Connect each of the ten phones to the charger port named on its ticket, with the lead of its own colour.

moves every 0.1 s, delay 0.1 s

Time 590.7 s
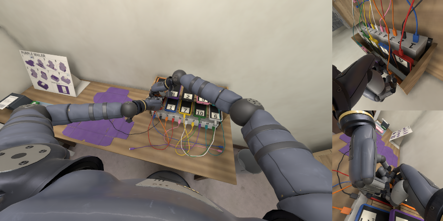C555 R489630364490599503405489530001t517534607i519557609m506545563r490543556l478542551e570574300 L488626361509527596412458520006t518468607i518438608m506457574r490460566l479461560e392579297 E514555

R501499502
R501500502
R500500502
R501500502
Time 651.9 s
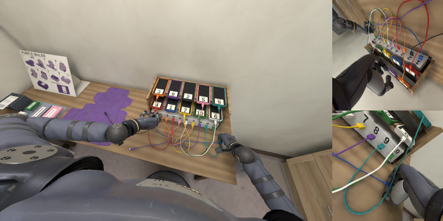C555 R588671308500600507508493599002t517533606i518557608m506543574r490540566l478539560e608613204 L486620330509526596412458520006t518468606i518438607m506457574r490460566l479461560e384577286 E514555

Rm500500497r500500497l501500497
Ri501495498m500500497r500500497l501500497
hold
Rm500500497r500500497l500500498
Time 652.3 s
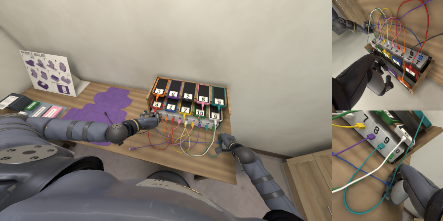C555 R588671308500600507508493599001t517534606i518557608m507543570r490540563l479539556e608613204 L485620330509526596412458520006t518468606i518438607m506457574r490460566l479461560e384577286 E514555

hold
Rm500500497r500501498l500501498
R501498500
R500494500
R501491500m500501499r499501499l500501499
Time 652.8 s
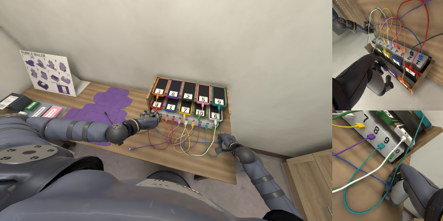C555 R588671307500600506508494599001t517534606i519557608m507543566r490541559l479540553e608613203 L485620330509526596412458520006t518468606i518438607m506457574r490460566l479461560e384577286 E514555

R500490500
R500489500
R500490500
R500494500
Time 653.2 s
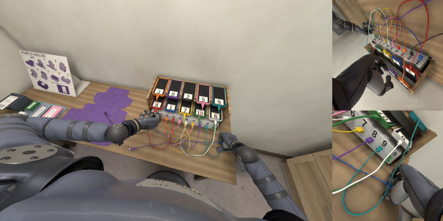C555 R588668307501600506508494599002t518534606i519557608m507544565r490541558l479541552e609612203 L485620330509526596412458520006t518468606i518438607m506457574r490460566l479461560e384577286 E514555

hold
hold
R498500492t501509496i502490495m500500501l500500501 L498500501
R495500482t502516492i503484490 L495499501
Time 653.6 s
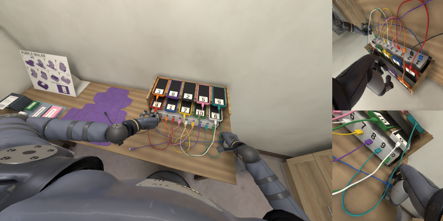C555 R588666307501600506508494599002t518534606i519557608m507544565r490542558l478541552e609612203 L485620330509526596412458520006t518468606i518438607m506457574r490460566l479461560e384577286 E514555

R491499472t502521487i504479485m500500499r500501500l501500500 L493499501
R488500465t503522487r500501499l500500499 L493499501
R484500461m500501498r500501498 L493499501
R480500459t503522486i504479484l500501499 L493499502
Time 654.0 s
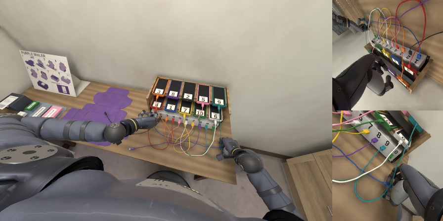C555 R586665299500600507508493599001t517534606i519556609m507544565r490542558l478541553e608609193 L483620331509526596412458520006t518468606i518438607m506457574r490460566l479461560e382575285 E514555

R475499458 L494499502
R471498457500499500500 L493499502
R467497460500495500500 L493499501
R463496464500491500500 L494499501
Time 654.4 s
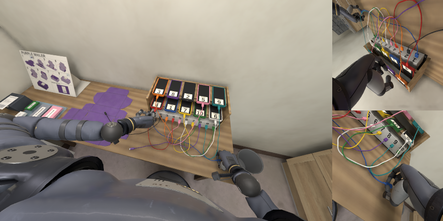C555 R575665279500600507507493599001t517535606i519557609m507545563r490543556l478542551e601604177 L480620332509526596412458520006t518468606i518438607m506457574r490460566l479461560e380572283 E514555

R460495470499486500500e500485485 L494499502
R459495475499483501500 L494500502
R460494482499481502500 L494500502
R460492489499481501500 L493499502
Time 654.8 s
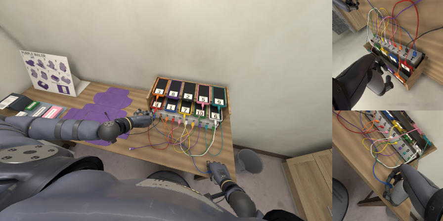C555 R559663266499600506489493599001t516535606i519557609m507545563r490543556l478542551e599598169 L478619332509526596412458520006t518468606i518438607m506457574r490460566l479461560e378569281 E514555

R461490496499481501500 L493499502
R461489502499481502500 L493500501
R462488509499481501500 L494500502
R462486514499481501500 L494499502
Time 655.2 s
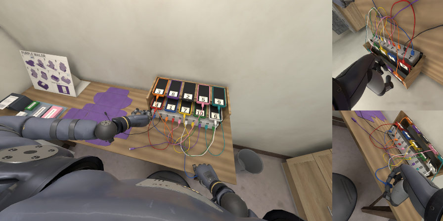C555 R542659263496600505462494592001t516535606i519557609m507545563r490543556l478542551e603602176 L475619333509526596412458520006t518468606i518438607m506457574r490460566l479461560e377566279 E514555

R463485518499481502500 L494499502
R464484520499481502500 L493499501
R464483525499481501500 L493499502
R465482529499481501500 L493499502
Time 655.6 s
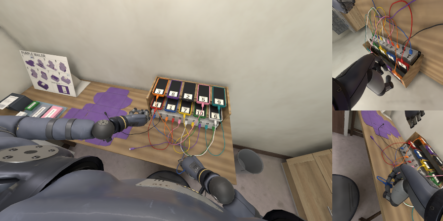C555 R528654268494600503441494581001t516535606i519557609m507545563r490543556l478542551e601614194 L472619333509526596412458520006t518468606i518438607m506457574r490460566l479461560e375563278 E514555

R467482534499482501500 L494500502
R470481538499483501500 L494500502
R472480541499483501500 L493499502
R475481543499483501500 L493499501
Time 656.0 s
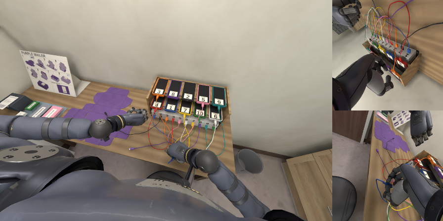C555 R512646283493600499420495559001t516535606i519557609m507545563r490543556l478542551e592624221 L469619334509527596412458520006t518468606i518438607m506457574r490460566l479461560e374560276 E514555

R480484546499484501500 L494499501
R486488549499484501500 L495500501
R494493551499484500500e487485553 L499502501
R501497552499485500500e488483546 L507506499
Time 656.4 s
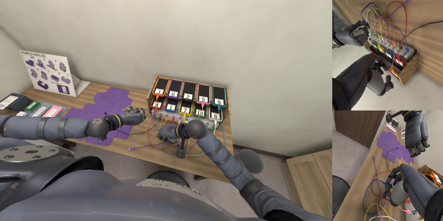C555 R503639302494600496408495538001t516535606i519557609m507545563r490543556l478542551e584622250 L466618335509526596412458520006t518468606i518438607m506457574r490460566l479461560e374558274 E514555

R505502551499489501500 L522512496
R507507547500492501500 L536518493
R508511541 L545521491e527552527
R508512535 L548522490e533552526
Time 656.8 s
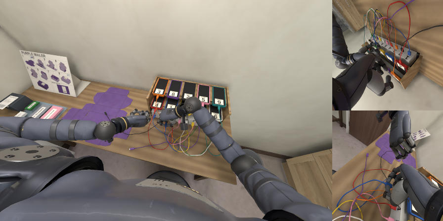C555 R503639321494600493403496522001t516535606i519557609m507545563r490543556l478542551e580615267 L473622334509526596412458520006t518468606i518438607m506457574r490460566l479461560e378568280 E514555

R507511528 L545521493e535547522
R506508523 L540521496e532540516
R505507519 L532519501e529530512
R504504516 L526517506e524521510
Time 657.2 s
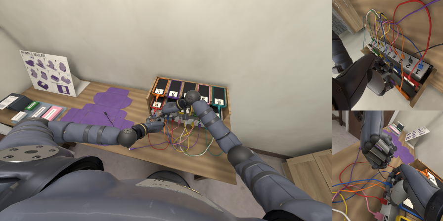C555 R506644335494600493402495520001t516535606i519557609m507545563r490543556l478542551e577611273 L491631331509526596412458520006t518468606i518438607m506457574r490460566l479461560e392588289 E514555

R503503509 L520514507
L515511506
R500500500 L508506503
L503502501
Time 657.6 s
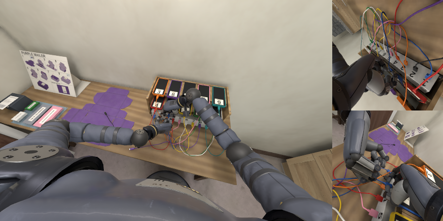C555 R507646340494600494402495520001t516535606i519557609m507545563r490543556l478542551e575610275 L503639333509526596412457520006t518468606i518438607m506457574r490460566l479461560e401596292 E514555

hold
hold
hold
hold
R501500501501502499500
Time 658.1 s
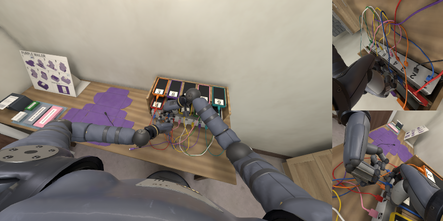C555 R507646340494600494402495520001t516535606i519557609m507545563r490543556l478542551e575610275 L503639334509526596412458520006t518468606i518438607m506457574r490460566l479461560e402597293 E514555

R501500502502505499500
R501500503502507499500
R502500503502507499500
R502500504
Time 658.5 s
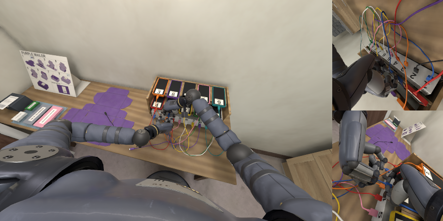C555 R508646342495600497404496527001t516535606i519557609m507545563r490543556l478542551e576611274 L503639334509526596412458520006t518468606i518438607m506457574r490460566l479461560e401597293 E514555

R501500505
R501500505 L502500503
R501500504 L504501507
R501500503 L507502509
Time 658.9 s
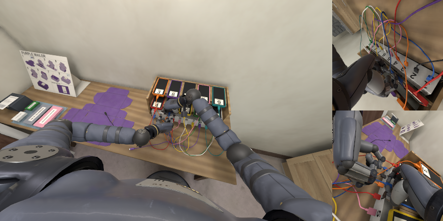C555 R508646343495600498404496529001t516535606i519557609m507545563r490543556l478542551e576610275 L504639334509526596412458520006t518468606i518438607m506457574r490460566l479461560e402597293 E514555

R501500503 L507504509
R501500503 L506504509
R501499503 L505504508
R501499503 L504504508
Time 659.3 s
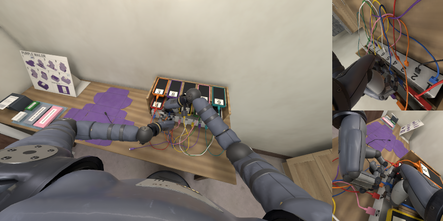C555 R509646345495600498404496529001t516535606i519557609m507545563r490543556l478542551e576610276 L506641339509526596412458520006t518468606i518438607m506457574r490460566l479461560e404598295 E514555

L503503507
L502502504
hold
hold
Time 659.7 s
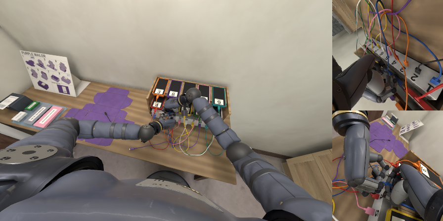C555 R509646345495600498404496529001t517535606i519557609m507545563r490543556l478542551e576610276 L507642341509526596412458520006t518468606i518438607m506457574r490460566l479461560e406598296 E514555

L500500500
L500500501
R501501502 L501502503
L501503506
R501501502 L502503507
